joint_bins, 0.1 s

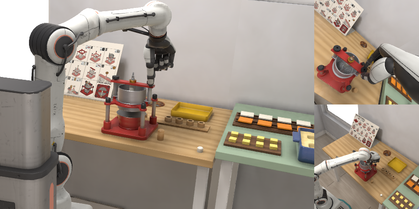R joints 33 -3 88 0 75 -58, 553 -212 220, 0 0 -100, 100 0 0, 10, tips 20 44 177, 23 86 178, 10 63 99, -14 59 88, -31 58 79. Torso joints 285. Base. Camera -944 -441 596, 95 13 -30, 16 -98 8

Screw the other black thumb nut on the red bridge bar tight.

128 128 128 128 128 128 31 127 127 128 129 129 128 128 128 128 128 128 128 128 128 128 128 128 128 128
